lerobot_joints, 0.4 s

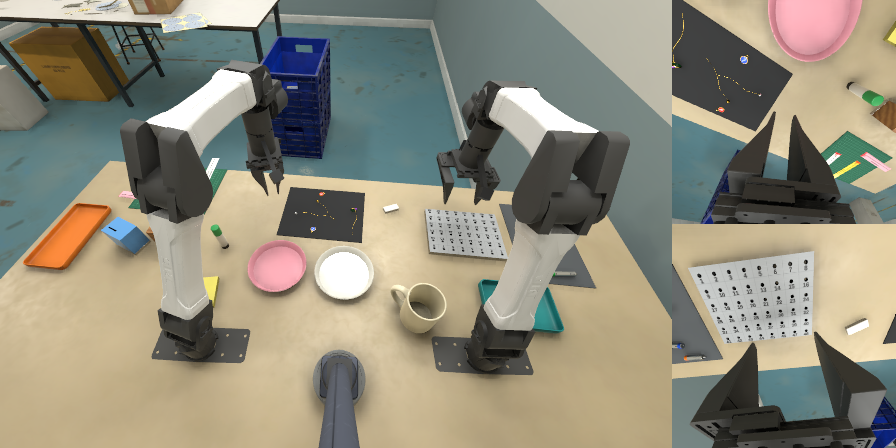R joints 0 24 76 80 89 -1, 396 -295 119, 1 2 -100, -2 100 2, 75. L joints 17 28 64 90 90 33, 385 178 147, -3 1 -100, -29 96 2, 22. Camera -86 3 638, 61 2 -80, 4 -100 0
{"right_j1.pos": 0.4, "right_j2.pos": 23.8, "right_j3.pos": 76.0, "right_j4.pos": 79.7, "right_j5.pos": 89.1, "right_j6.pos": -0.9, "right_grip.pos": 100, "left_j1.pos": 16.8, "left_j2.pos": 28.1, "left_j3.pos": 63.6, "left_j4.pos": 90.0, "left_j5.pos": 90.3, "left_j6.pos": 33.4, "left_grip.pos": 30}

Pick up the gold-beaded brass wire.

{"right_j1.pos": 0.4, "right_j2.pos": 23.8, "right_j3.pos": 76.0, "right_j4.pos": 79.7, "right_j5.pos": 89.1, "right_j6.pos": -0.9, "right_grip.pos": 100, "left_j1.pos": 20.8, "left_j2.pos": 43.3, "left_j3.pos": 47.6, "left_j4.pos": 90.0, "left_j5.pos": 90.5, "left_j6.pos": 55.7, "left_grip.pos": 30}
